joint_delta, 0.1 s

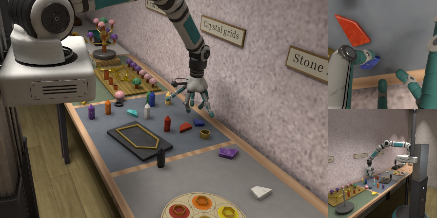R joints -30 74 64 0 43 -6, 627 328 872, 0 0 -100, 80 59 0, 53, tips 0 -35 147, 113 -36 129, 20 28 147, -20 28 147, -113 -36 129. Torso joints 867. Base. Camera 104 -775 1480, 29 84 -46, 95 -30 6

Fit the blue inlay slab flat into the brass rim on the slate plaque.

R509499501500501646499i499500500m500499500r500500499l501500500 B500500500
